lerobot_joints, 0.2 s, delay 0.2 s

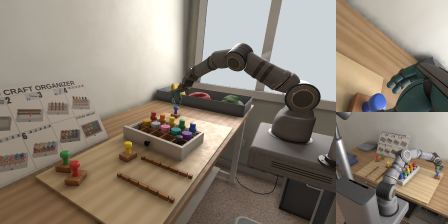R joints -7 56 -37 70 48 29 -22, 654 -157 93, 0 0 -100, 94 -35 0, 40, tips 13 13 104, 18 66 105, 3 65 105. Torso joints 507. Base. Camera 123 840 421, 48 -82 -32, -86 -52 4
{"j1.pos": -6.8, "j2.pos": 56.3, "j3.pos": -37.1, "j4.pos": 69.9, "j5.pos": 48.4, "j6.pos": 28.9, "j7.pos": -22.2, "grip.pos": 50, "thumb_x.pos": 12.5, "thumb_y.pos": 12.9, "thumb_z.pos": 104.3, "index_x.pos": 18.2, "index_y.pos": 65.8, "index_z.pos": 105.4, "middle_x.pos": 3.5, "middle_y.pos": 65.3, "middle_z.pos": 104.7, "t1.pos": 506.7, "forward.pos": 0.0, "left.pos": 0.0, "turn_left.pos": 0.0}

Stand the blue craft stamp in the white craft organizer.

{"j1.pos": -5.6, "j2.pos": 58.5, "j3.pos": -34.7, "j4.pos": 69.9, "j5.pos": 49.6, "j6.pos": 26.0, "j7.pos": -23.6, "grip.pos": 50, "thumb_x.pos": 12.4, "thumb_y.pos": 13.0, "thumb_z.pos": 104.3, "index_x.pos": 18.1, "index_y.pos": 66.2, "index_z.pos": 105.4, "middle_x.pos": 3.5, "middle_y.pos": 65.3, "middle_z.pos": 104.6, "t1.pos": 506.7, "forward.pos": 0.0, "left.pos": 0.0, "turn_left.pos": 0.0}
